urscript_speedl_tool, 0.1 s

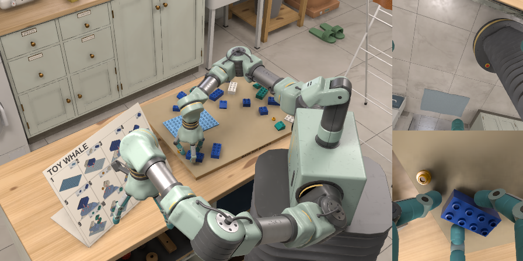R -11 1334 1291, 0 100 0, 95 0 -31, 43, tips 0 -29 147, 26 15 147, -26 15 147. L -127 1054 812, 0 100 0, 10 0 99, 142, tips 0 82 147, 71 -41 147, -71 -41 147. Base. Camera 2253, 1 68 73, 100 -1 0

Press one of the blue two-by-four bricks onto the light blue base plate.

speedl(in_tool([0.000, 0.000, 0.000, 0.00, 0.00, 0.00]), a=5) # right
rq_move(193) # right
set_thumb([0.000, 0.038, 0.000]) # right
set_index([-0.032, -0.015, 0.000]) # right
set_middle([0.031, -0.015, 0.001]) # right
speedl(in_tool([0.000, 0.000, 0.000, 0.00, 0.00, 0.00]), a=5) # left
rq_move(0) # left
set_thumb([0.000, 0.000, 0.000]) # left
set_index([0.000, 0.000, 0.000]) # left
set_middle([0.000, 0.000, 0.000]) # left
set_base([0.000, 0.000, 0.00])
